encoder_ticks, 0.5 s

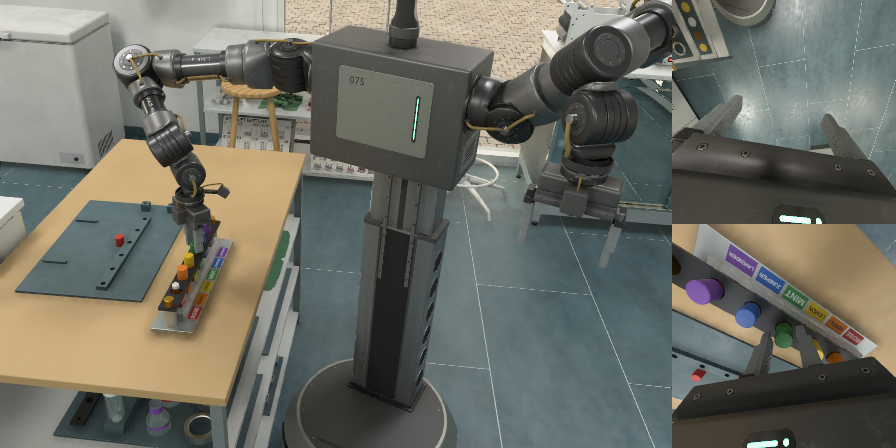R joints 75 73 -113 131 -63 -26 165, 286 -416 106, 0 0 -100, 38 92 0, 33. L joints -20 137 25 110 -68 39 137, 436 436 480, 0 0 -100, 0 100 0, 110. Torso joints 852. Base. Camera 1307 474 990, -77 -37 -52, -46 89 4
2906,2877,766,3536,1329,1749,3925,33,1816,3608,2328,3303,1270,2490,3606,110,852,0,0,2048

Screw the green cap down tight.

2890,2877,785,3535,1322,1748,3253,31,1816,3608,2328,3303,1269,2490,3606,110,852,0,0,2048
